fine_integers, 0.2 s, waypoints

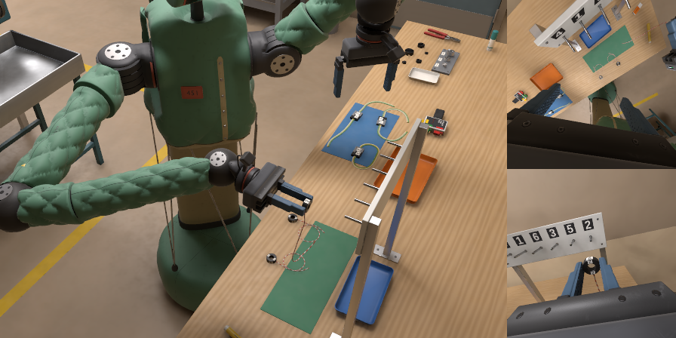R 752 130 412, 67 74 -5, 74 -67 2, 29. L 558 318 553, 0 0 -100, 0 -100 0, 110. Camera 1449 -130 1212, -71 15 -69, 21 98 0
75216,12979,41164,-17771,-8047,-16991,2887,55758,31781,55313,31402,-1,7,11000

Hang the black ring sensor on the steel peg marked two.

78619,16321,42764,-17376,-7579,-17284,1896,55908,31752,55174,31412,0,-5,11000
